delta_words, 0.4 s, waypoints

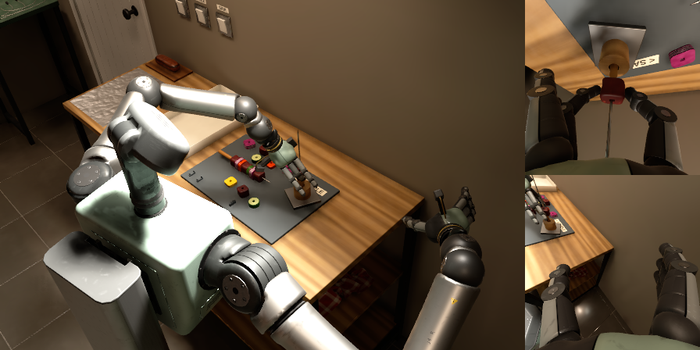R 331 931 881, 8 42 91, 94 -33 6, 126, tips 0 -75 145, 23 74 147, 0 74 147, -23 74 147. L 15 1124 1269, 47 88 11, -28 3 96, 33, tips 0 26 145, 23 -87 141, 0 -24 147, -23 -87 141. Base. Camera 1249, -6 66 75, 100 9 0

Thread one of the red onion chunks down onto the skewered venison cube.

R right 0 tipaway 0 L left 2 up 1 near 1 open 20t500510500i500487490m500490500r500487490 B500500500
